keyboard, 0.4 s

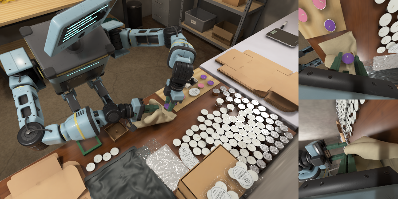R 20 683 536, 92 25 31, -24 97 -8, 3. L 81 687 554, -21 98 -7, 20 -2 -98, 36. Base. Camera 789, -1 76 65, 100 2 0

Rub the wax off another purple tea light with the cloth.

L> a9 f2 s4 i1 q5 x4
